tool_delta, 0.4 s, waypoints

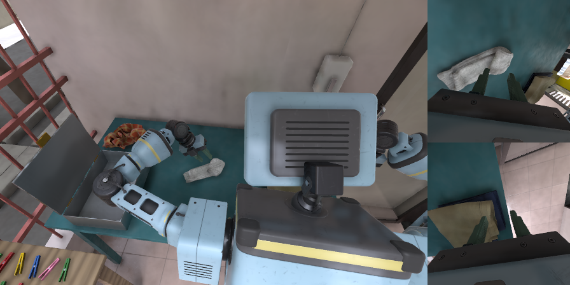R 538 666 463, 0 100 0, 99 0 -13, 49. L -26 758 600, 53 85 -2, 85 -53 -3, 40. Base. Camera 1569, 1 74 68, 100 -2 0

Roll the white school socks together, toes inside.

R500500500 L500505503506498504503 B500500500
